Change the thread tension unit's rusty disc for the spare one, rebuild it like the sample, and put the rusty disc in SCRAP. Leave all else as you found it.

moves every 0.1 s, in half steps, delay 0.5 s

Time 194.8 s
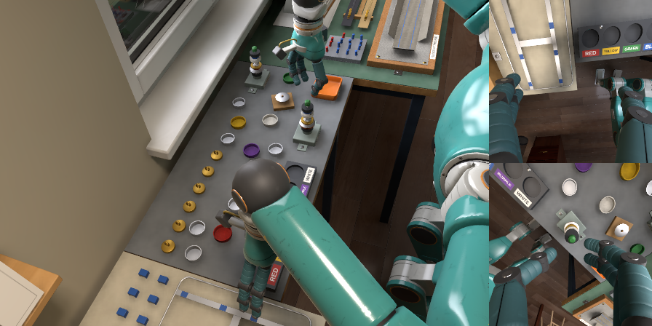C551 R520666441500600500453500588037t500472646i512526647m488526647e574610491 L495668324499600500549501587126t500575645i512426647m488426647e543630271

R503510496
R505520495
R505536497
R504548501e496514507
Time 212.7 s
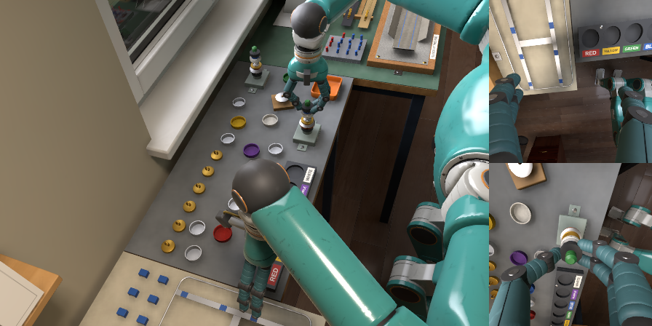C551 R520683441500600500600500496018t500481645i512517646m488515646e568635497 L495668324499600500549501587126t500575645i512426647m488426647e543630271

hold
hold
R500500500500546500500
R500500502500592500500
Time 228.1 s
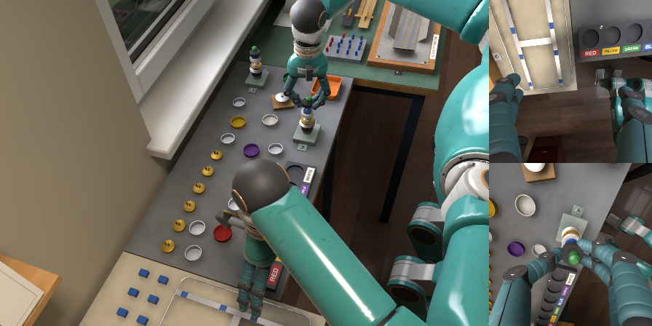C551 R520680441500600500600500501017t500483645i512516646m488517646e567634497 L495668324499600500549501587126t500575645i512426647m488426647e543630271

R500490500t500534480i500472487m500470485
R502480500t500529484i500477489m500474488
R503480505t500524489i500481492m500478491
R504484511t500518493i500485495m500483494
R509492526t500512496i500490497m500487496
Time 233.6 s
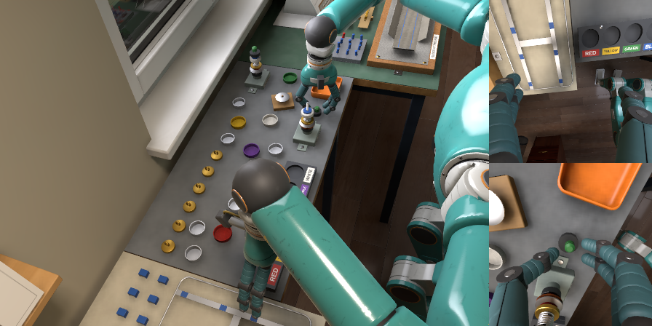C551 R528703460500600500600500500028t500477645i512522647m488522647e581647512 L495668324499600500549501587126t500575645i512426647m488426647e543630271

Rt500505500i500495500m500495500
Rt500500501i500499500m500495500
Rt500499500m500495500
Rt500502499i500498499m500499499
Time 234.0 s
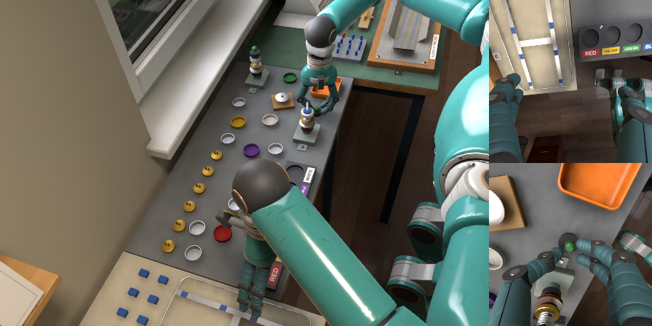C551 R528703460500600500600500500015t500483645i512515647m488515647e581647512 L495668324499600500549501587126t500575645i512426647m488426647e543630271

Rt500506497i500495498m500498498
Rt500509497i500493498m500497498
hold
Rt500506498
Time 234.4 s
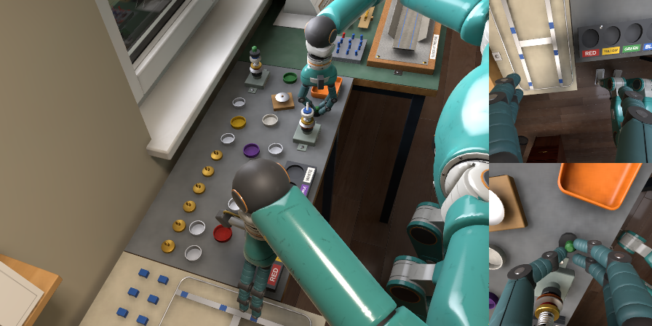C551 R528703460500600500600500500007t500487646i512512647m488510647e581647512 L495668324499600500549501587126t500575645i512426647m488426647e543630271

Ri500492497
hold
Rt500504498i500491497
hold
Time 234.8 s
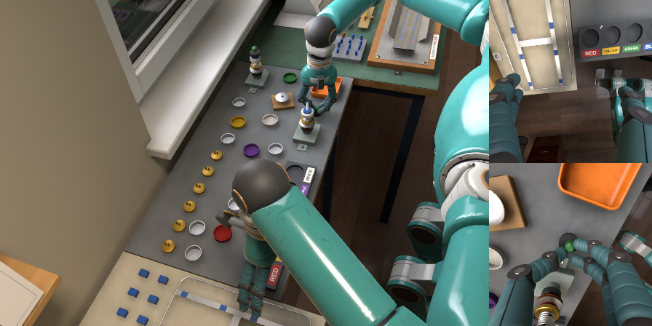C551 R528703460500600500600500500005t500487645i512512647m488506645e581647512 L495668324499600500549501587126t500575645i512426647m488426647e543630271

hold
hold
R498488500i500493497
R496470499i500494497m500501500
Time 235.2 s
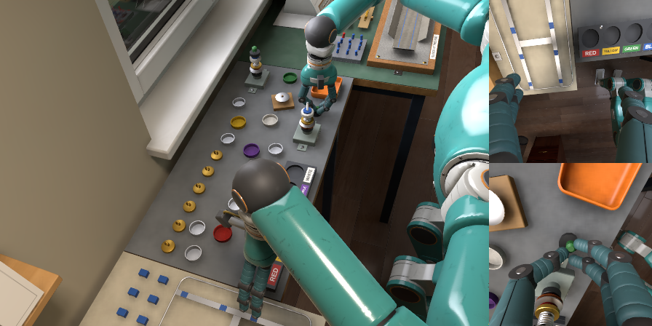C551 R528703460500600500600500500002t500489645i512512647m488504645e581647512 L495668324499600500549501587126t500575645i512426647m488426647e543630271

R487446493t500504499i500494498
R475430485
R456434475
R437446467e451466449
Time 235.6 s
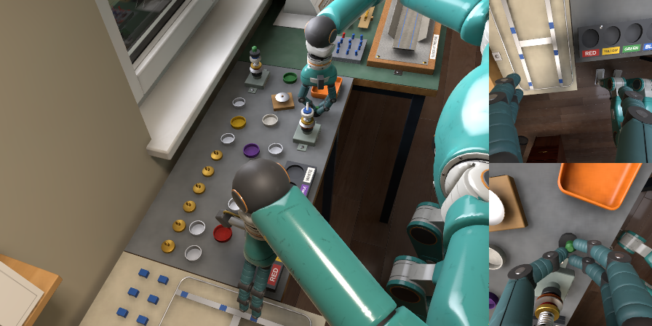C551 R528703460500600500600500500003t500488645i512512647m488504645e581647512 L495668324499600500549501587126t500575645i512426647m488426647e543630271

R425466458
R421486455
R420510455
R425530460t500503499
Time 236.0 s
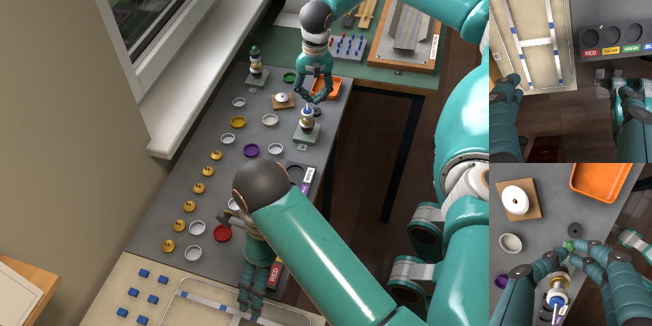C551 R524690457500600500600500500003t500488645i512512647m488505645e578642510 L495668325499600500549501587126t500575645i512426647m488426647e543630271

R436552464
R449568471
R469572483
R487564493e495530493
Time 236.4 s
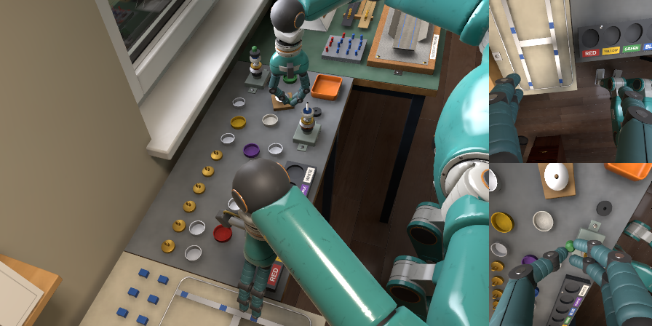C551 R508684448501600500600499501003t500488645i512512647m488505645e566637496 L495668324499600500549501587126t500575645i512426647m488426647e543630271

R496550499e498520500
R500532500
R500516500
hold
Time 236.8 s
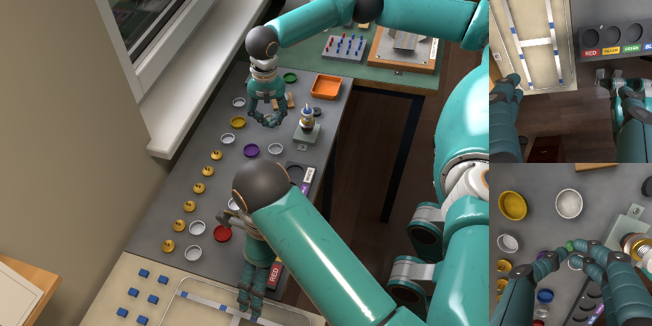C551 R495697441501600500600499500003t500488646i512512647m488505645e557643482 L495668324499600500549501587126t500575645i512426647m488426647e543630271

hold
R500502500500498500500t500503499i500496499
Rt500501499i500499499
Rt500499500i500501500m500501500
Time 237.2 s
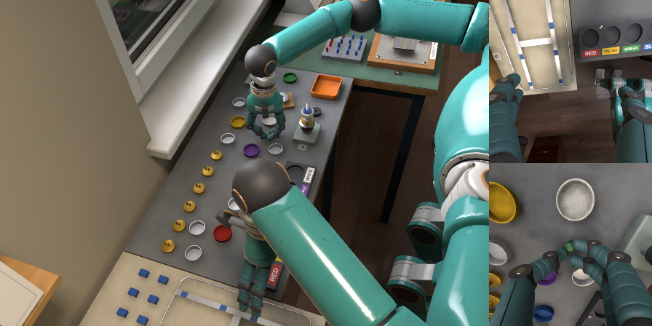C551 R494706440501600500600499500003t500488646i512512647m488505645e556648481 L495668325499600500549501587126t500575645i512426647m488426647e543630271

R500502500500502500500t500498500i500502500m500503500
Rt500496500i500503500m500504500
R500500500t500495500i500504500m500505500
R500498500t500495500i500505499m500509501
R500494500t500497500i500503500
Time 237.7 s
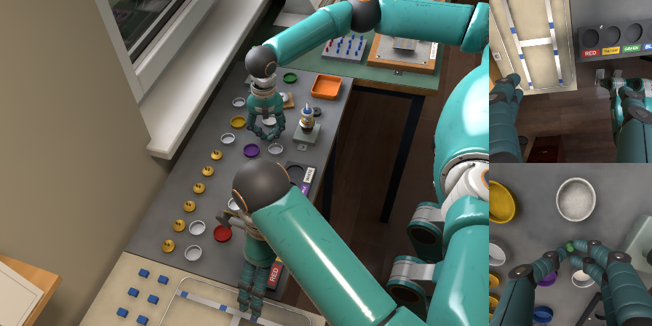C551 R494706440500600500600500501004t500488646i512512647m488505645e556649481 L495668324499600500549501587126t500575645i512426647m488426647e543630271

R500482500t500491500i500510500m500514502
R500468500t500489500i500511500m500515501
R504448501
R510430500
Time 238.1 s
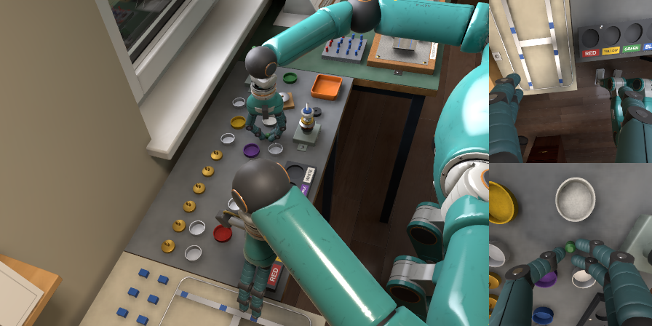C551 R494707440500600500600500500010t500485646i512515647m488508645e556649481 L495668324499600500549501587126t500575645i512426647m488426647e543630271

R524414501
R540410502e517448524
R565420501e527454538
R583438503e537464550
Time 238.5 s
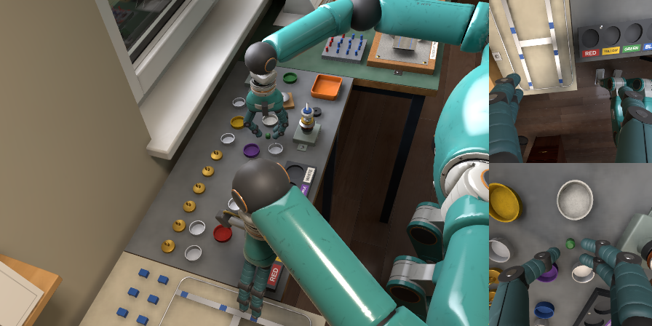C551 R494704440500600500600500500027t500477646i512522647m488520646e556647481 L495668324499600500549501587126t500575645i512426647m488426647e543630271

R583466503
R573490503
R549506502
R525518499
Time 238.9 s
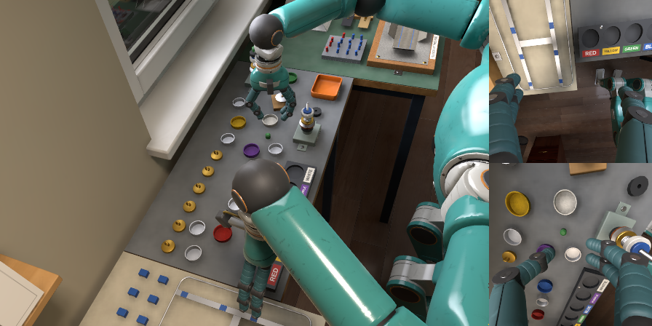C551 R498688441500600500600500500041t500470646i512529647m488529646e559638484 L495668324499600500549501587126t500575645i512426647m488426647e543630271

R509536498
R500554500
R500568500
R500572500t500505500i500495500m500496500e499536506
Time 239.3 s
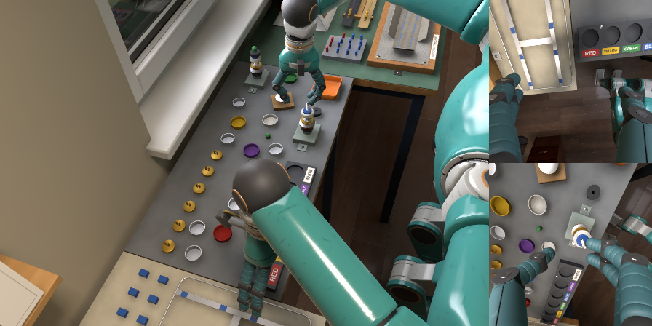C551 R517676441499600500600501500041t500470646i512529647m488529646e566633495 L495668325499600500549501587126t500575645i512426647m488426647e543630271

R500558500m500495500e499526504
R500538500t500505500i500494500e500516502
R500518500t500505500i500494500m500495500
Rt500501500i500499500m500495500
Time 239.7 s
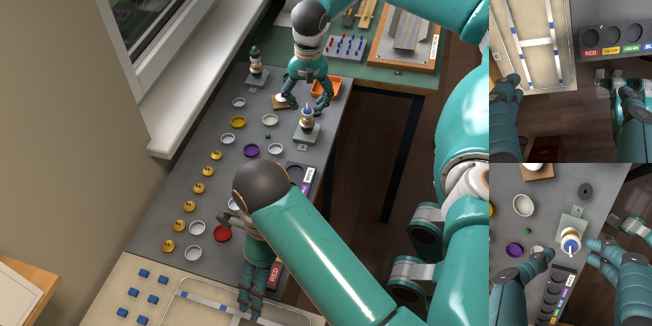C551 R520684441500600500600500500041t500470646i512529647m488529646e567637497 L495668324499600500549501587126t500575645i512426647m488426647e543630271

Rt500503499i500497499m500499500
Rt500508497i500494498m500497499
Rt500513496i500490497m500493498
Rt500510497i500492498m500494498
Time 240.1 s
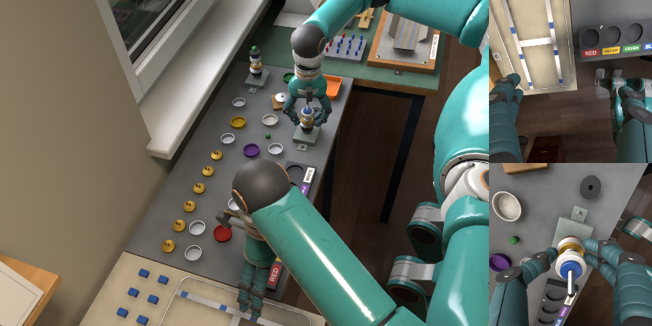C551 R520696441500600500600500500033t500475646i512525647m488525646e567643498 L495668324499600500549501587126t500575645i512426647m488426647e543630271

hold
R500490500
R498480500
R498476500
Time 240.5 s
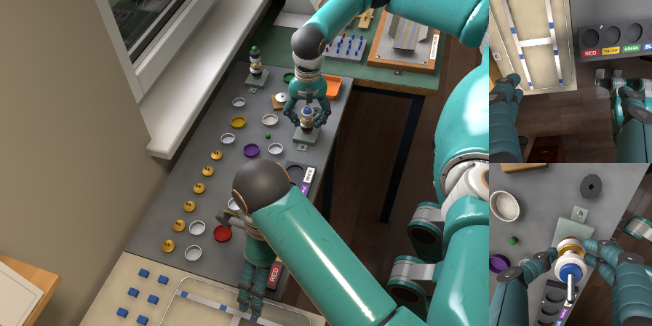C551 R520697441500600500600500500031t500476646i512524647m488523647e567643498 L495668324499600500549501587126t500575645i512426647m488426647e543630271

R498478500
R498486500t500510497i500490497m500493498
Rt500511497i500489497m500492498
Rt500513496i500488497m500491498
Rm500491497
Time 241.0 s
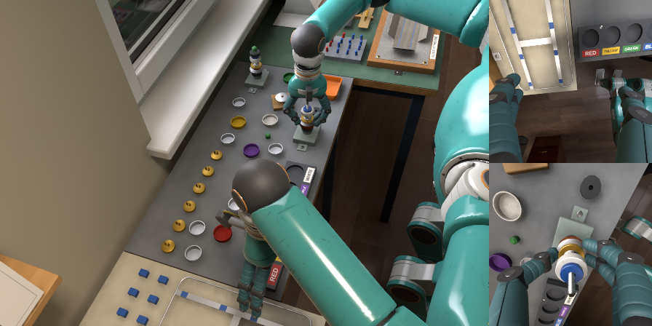C551 R520695441500600500600500500030t500477645i512524647m488523646e567642498 L495668324499600500549501587126t500575645i512426647m488426647e543630271

Rt500512496i500488496
R500496500
R502490502
R502484502
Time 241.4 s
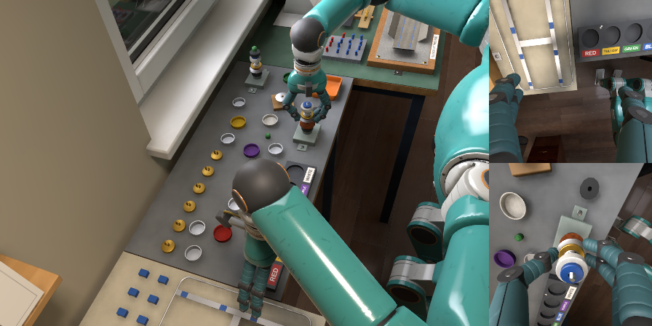C551 R519692441500600500600500500030t500477645i512524647m488523646e567641498 L495668324499600500549501587126t500575645i512426647m488426647e543630271

R500478500
R500466500
R500454500
R500454500
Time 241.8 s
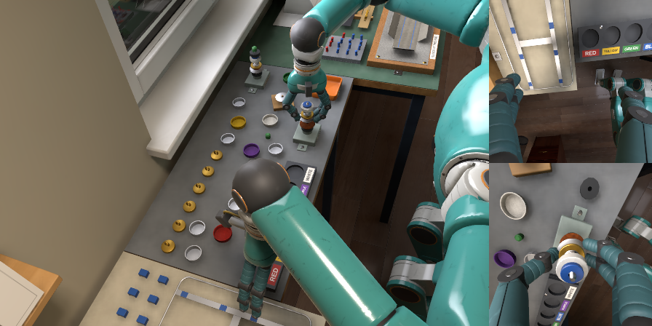C551 R519692441500600500600500500029t500477645i512524647m488523646e567641498 L495668325499600500549501587126t500575645i512426647m488426647e543630271

R500462500
R501474504
R502484509
R508490522
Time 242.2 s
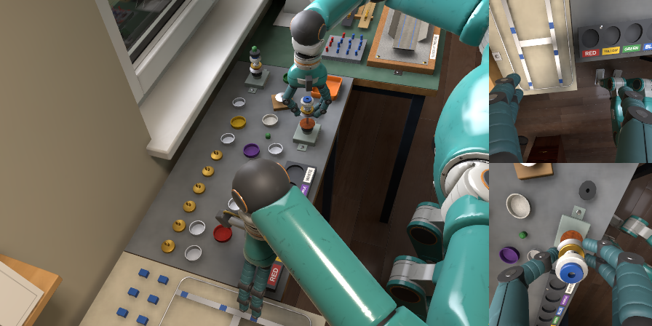C551 R520687441500600500600500500029t500477645i512523647m488523646e567638498 L495668324499600500549501587126t500575645i512426647m488426647e543630271

R515496538e525494528
R522508553e537498540
R524520562
R522538560
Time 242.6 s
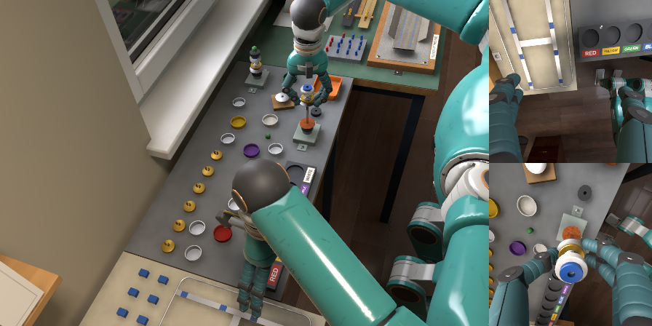C551 R520678442500600500600500500029t500477645i512523647m488523646e567634497 L495668324499600500549501587126t500575645i512426647m488426647e543630271

R520552551
R515556536
R508552520
R503538507
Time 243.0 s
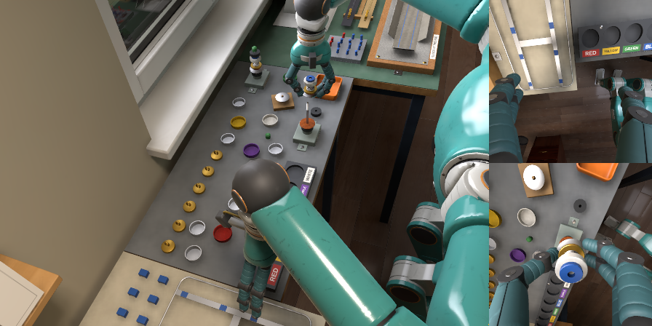C551 R522677448500600500600500500029t500477645i512523647m488523646e573634503 L495668324499600500549501587126t500575645i512426647m488426647e543630271

R500524502
hold
R500502500
hold
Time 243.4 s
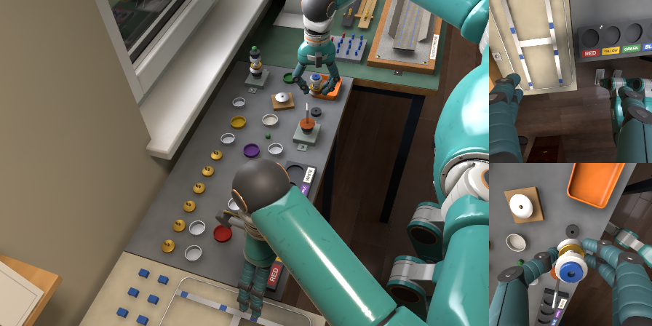C551 R527686460500600500600500500029t500477645i512523647m488523646e581640511 L495668325499600500549501587126t500575645i512426647m488426647e543630271

hold
R500512498t500510496i500490497m500493498
R502526498t500509498i500492498m500494499
R502538498t500508498m500495499
